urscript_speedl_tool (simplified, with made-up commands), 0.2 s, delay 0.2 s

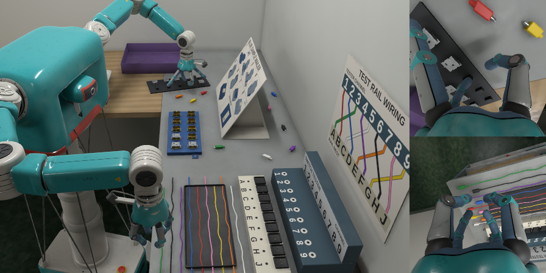R -112 703 580, -1 100 1, 83 0 56, 33, tips 0 -23 123, 22 0 123, 0 23 123, -23 0 123. L -72 828 1605, 0 100 -1, 48 -1 -88, 36, tips 0 25 111, 97 0 108, 0 -24 111, -96 0 109. Base. Camera 870, 1 58 82, 100 -2 0

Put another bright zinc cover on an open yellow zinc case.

right: speedl(in_tool([0.000, 0.000, 0.000, 0.00, 0.00, 0.00]), a=5)
right: rq_move(189)
right: set_thumb([0.000, 0.000, 0.000])
right: set_index([0.000, 0.000, 0.000])
right: set_middle([0.000, 0.000, 0.000])
right: set_ring([0.000, 0.000, 0.000])
left: speedl(in_tool([0.022, -0.048, 0.032, -0.01, -0.02, 0.14]), a=5)
left: rq_move(183)
left: set_thumb([0.000, 0.000, 0.000])
left: set_index([0.000, 0.000, 0.000])
left: set_middle([0.000, 0.000, 0.000])
left: set_ring([0.000, 0.000, 0.000])
set_base([0.000, 0.000, 0.00])
